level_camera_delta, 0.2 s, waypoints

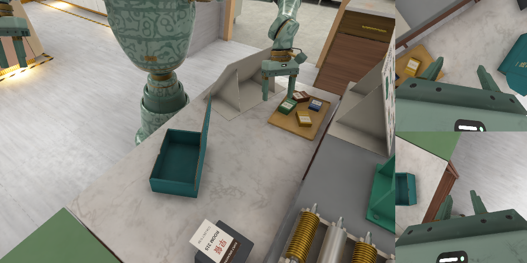R -535 331 606, 2 91 -41, -100 0 -5, 42. L 278 472 643, 6 93 -36, -99 0 -17, 80. Base. Camera 702, 0 71 70, 100 0 0

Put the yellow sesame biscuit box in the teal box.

R500500500 L547517516500466500503 B500500500
